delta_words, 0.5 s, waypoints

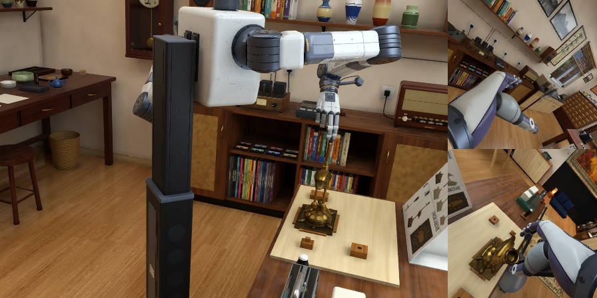R 389 449 1474, 0 100 0, -12 0 -99, 70, tips 15 3 125, 23 89 126, 7 89 125, -10 40 66, -22 39 59. L -10 249 1954, 97 14 -19, -20 4 -98, 96, tips 15 12 123, 21 -106 124, 4 -106 125, -13 -107 122, -28 -104 102. Base. Camera 782, 2 34 94, 100 -6 0

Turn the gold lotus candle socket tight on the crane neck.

R up 12 open 1t500500500i500501500m500501500r500500499l500500499 L right 0
